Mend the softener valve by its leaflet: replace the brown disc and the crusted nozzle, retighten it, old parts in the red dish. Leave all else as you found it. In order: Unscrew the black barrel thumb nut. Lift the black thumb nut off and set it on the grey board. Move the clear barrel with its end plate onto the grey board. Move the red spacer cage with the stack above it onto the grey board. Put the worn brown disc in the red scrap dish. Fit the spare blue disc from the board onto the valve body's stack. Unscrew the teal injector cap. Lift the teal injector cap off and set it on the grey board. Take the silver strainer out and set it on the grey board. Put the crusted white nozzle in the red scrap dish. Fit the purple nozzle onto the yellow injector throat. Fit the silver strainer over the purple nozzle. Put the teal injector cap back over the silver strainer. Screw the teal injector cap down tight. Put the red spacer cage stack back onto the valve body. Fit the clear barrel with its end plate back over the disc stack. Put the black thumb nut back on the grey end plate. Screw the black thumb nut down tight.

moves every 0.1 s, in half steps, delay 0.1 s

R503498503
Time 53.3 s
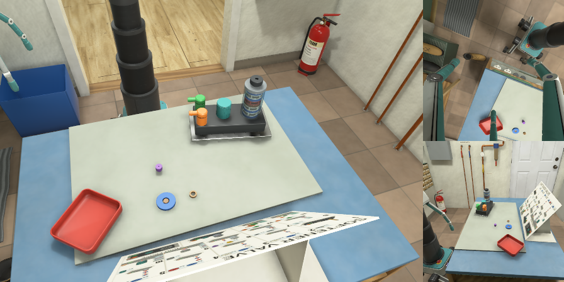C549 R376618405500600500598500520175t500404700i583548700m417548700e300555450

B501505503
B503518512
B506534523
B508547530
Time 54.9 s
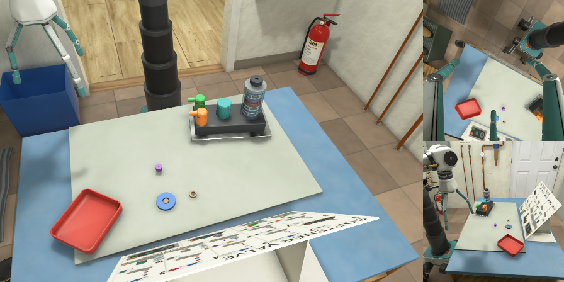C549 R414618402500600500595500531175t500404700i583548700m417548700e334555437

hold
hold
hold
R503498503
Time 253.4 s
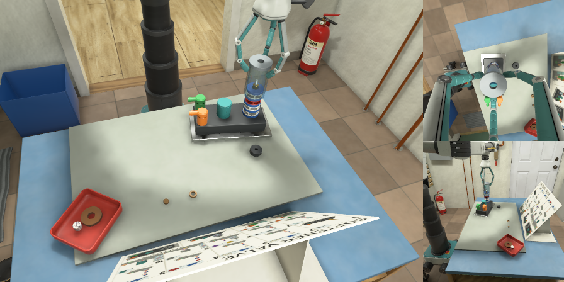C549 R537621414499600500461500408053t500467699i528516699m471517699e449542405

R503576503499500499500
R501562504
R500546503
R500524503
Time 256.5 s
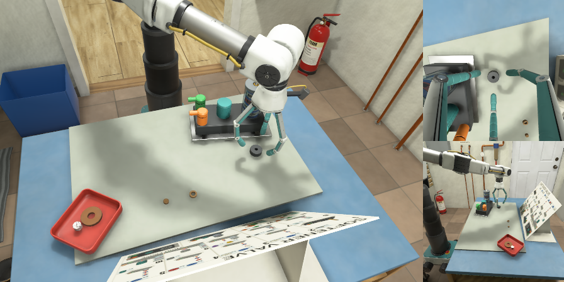C549 R540658385500600499461499408070t500459699i536520699m464521699e458561414

hold
hold
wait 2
R500516503t500505500i495498500m505497500
R498534504t500510500i491495500m509495500
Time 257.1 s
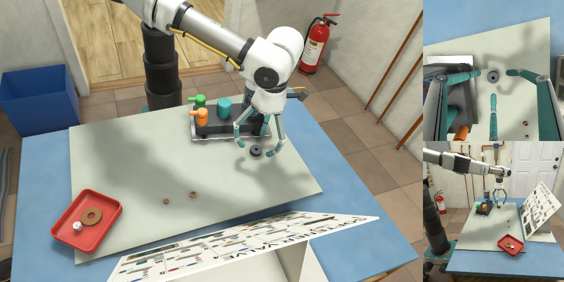C549 R540658385500600500461500408069t500460699i535520699m465520699e459561414

R500544506t500504500i494497500m505497500
R501536504i500500501m501500500
R501522504t500502500i498499500m502499500
Rt500506500i493496499m507496499
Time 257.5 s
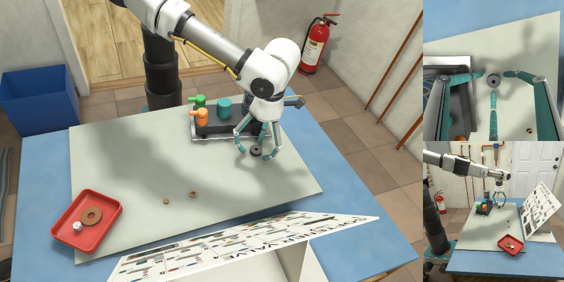C549 R540665386500600500461500408057t500465699i530517700m470518699e460565417

Rt500501501i498499500m501499500
Rt500501500i498499500m501499500
R500498503i502501501m498501501
Rt500503500i498499500m502499500
Rt500508500i493496500m507496500
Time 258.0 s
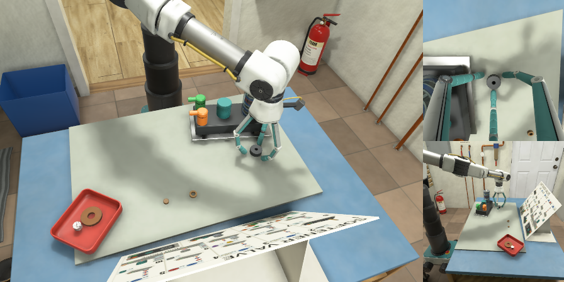C549 R540666386500600500461500408049t500469699i526515700m473516700e460565417

Rt500511500i491495500m510494500
Rt500503499i495497499m504497499
Rt500508498i489494497m511494497
Rt500503500i499500500m500500501
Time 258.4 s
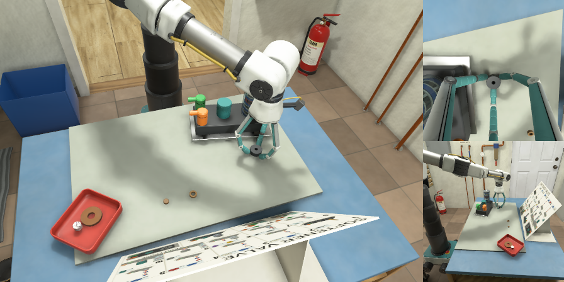C549 R540666386500600500461500408031t500477698i518510699m481511699e460565417

Rt500505500i493496499m507496499
Rt500510497i486492495m515491495
R500494503t500514495i479487492m522487491
R500478503500498500500
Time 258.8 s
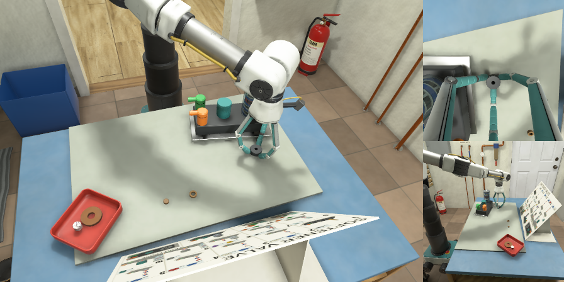C549 R540665386500600500461500408028t500480698i517510699m482510699e460565417

R500456503500492500500t500514496i480489492
R500436503500476500500m520489492
R500428506500458500500
R501426507500446500500
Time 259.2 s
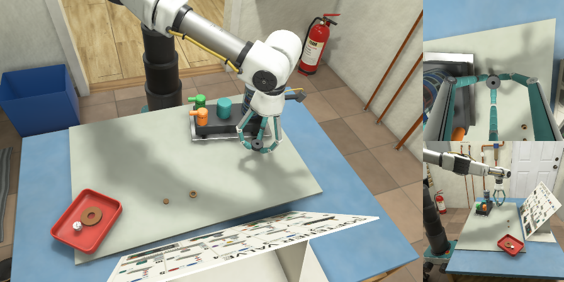C549 R540657386500600500473500404028t500480698i517510699m483510699e457560413

R501430510500440500500
R501436510500438500500
R500442511501438501500
R500444511501438501500
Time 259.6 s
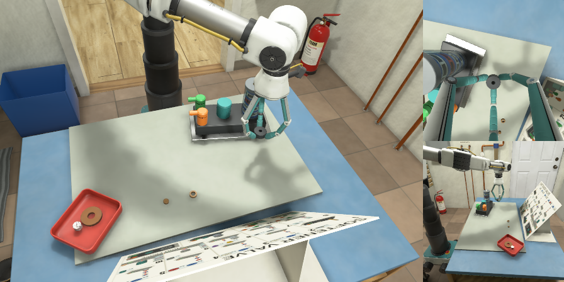C549 R540645387500600500509500400028t500480698i517510699m483510699e455554410

R501446516501438501500
R501446516500440500500
R501448518500440500500
R500446520500438500500
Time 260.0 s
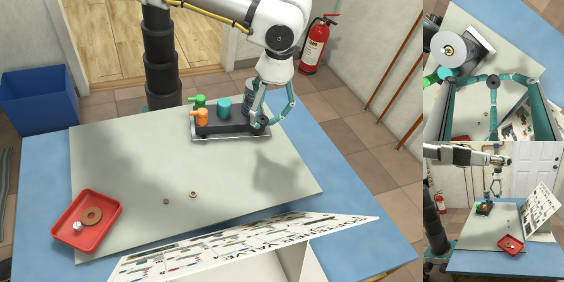C549 R540636389500600500545500411028t500480698i517510699m483510699e453549408

R499448525500438503500
R501446530500438500500
R501446535500438500500
R498448544500442500500i479490492m519488492
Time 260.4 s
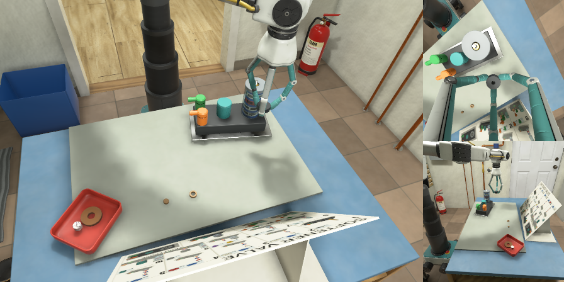C549 R540627394500600500575500434028t500480698i517510699m483510699e451544406

R497452549501448501500
R499460551501462501500
R500466547501476501500
R502478531500488500500
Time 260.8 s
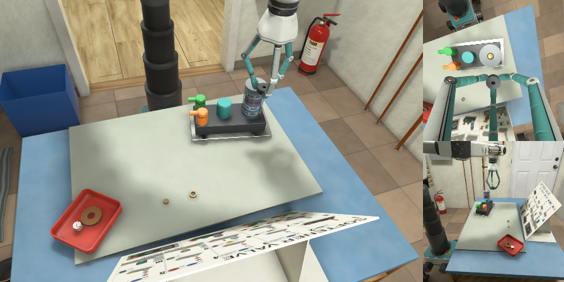C549 R539620402500600500589500455028t500480698i517510699m482510699e450540405

hold
R501496507
hold
Rm521489492
hold
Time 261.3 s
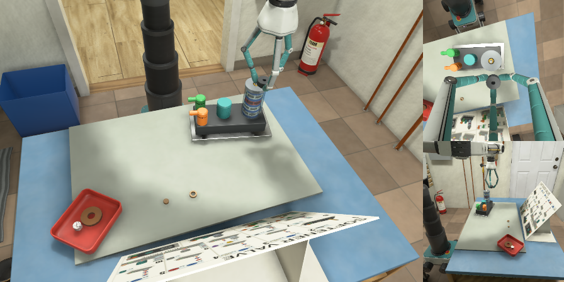C549 R539619404500600500590500457028t500480698i517510699m482510699e450539405

hold
hold
hold
R498498516499498501500
R495500530499496501500
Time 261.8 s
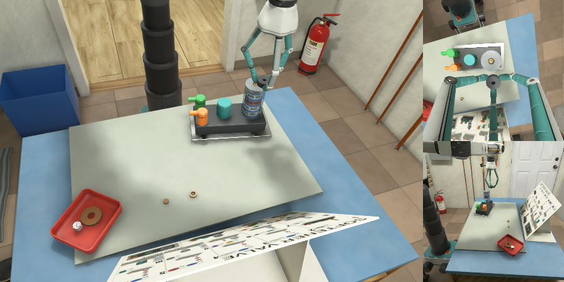C549 R539619404500600500590500457028t500480698i517510699m482510699e450539405

R492502544500492500500
R490504548500490500500
R490506545500492500500
R493508539500494500500
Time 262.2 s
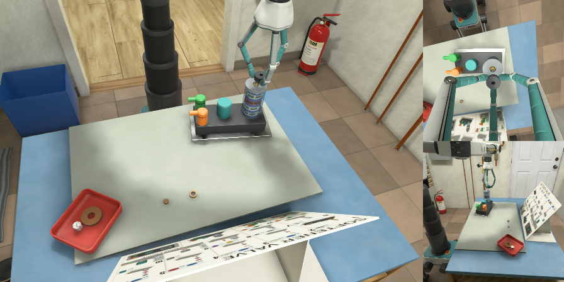C549 R537620411500600500592500462028t500480698i517510699m482510699e449540405

R497512525500496500500
R498516516
R500518506
R501518504
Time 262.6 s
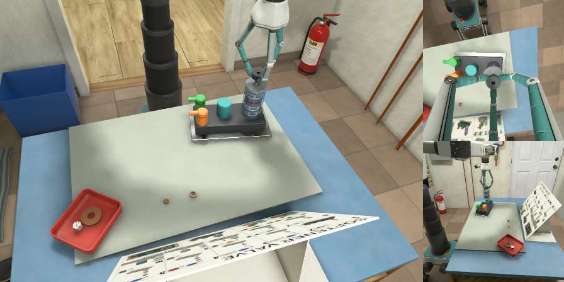C549 R537622414500600500593500463028t500480698i517510699m482510699e448541405

hold
hold
hold
R500504503
R500506503
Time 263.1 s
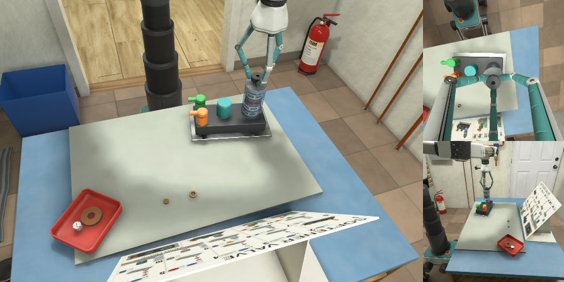C549 R537624414500600500593500464028t500480698i517510699m482510699e449542405

R501506501
R501502501
hold
hold
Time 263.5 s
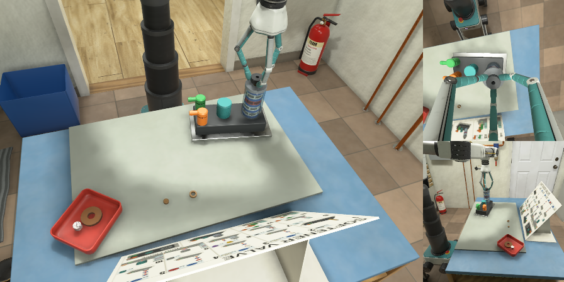C549 R537625414500600500593500464028t500480698i517510699m482510699e449542405

hold
R501500501500548500500
R501500501500594500500e501514501
R501500501500630500500
R501500501500638500500
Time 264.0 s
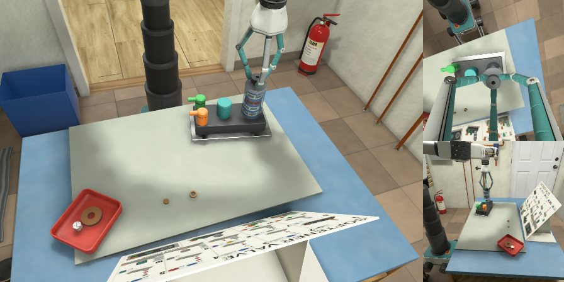C549 R537625414500600500569500428027t500480698i517510699m483511699e449544405

R501500501499640499500
R501500501499640499500
R501500501500642500500
R503500500500642500500
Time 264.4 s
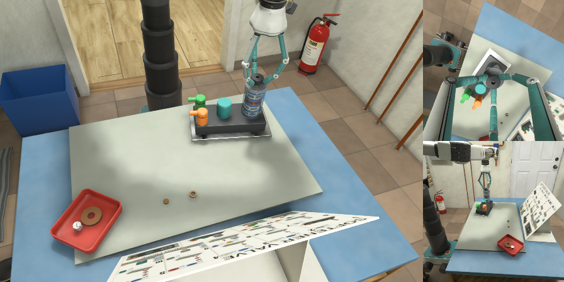C549 R537625414500600500492500400027t500480698i517510699m483510699e448545405

R503500500500642500500
R501500501500642500500
R501500501500642500500
R501500501500642500500
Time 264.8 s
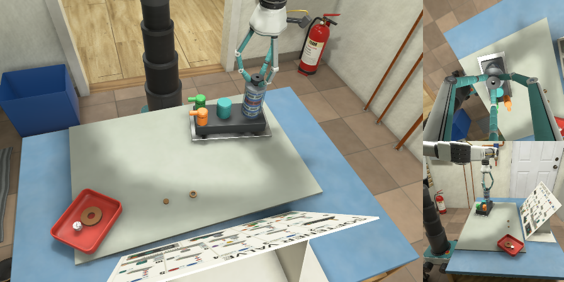C549 R537625414500600500419500441027t500480698i517510699m482510699e448546405

R501500501499640501500
R501500501499640501500
R501500501500642500500
R501500501499642499500
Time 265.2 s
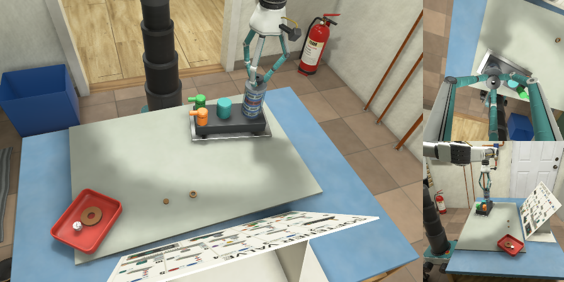C549 R537625414500600500402500521027t500480698i517510699m483511699e448547405

R500500500500642500500
R501500501500640500500
R501500501500642500500
R500500503500642500500t500512497i480491493e500518503
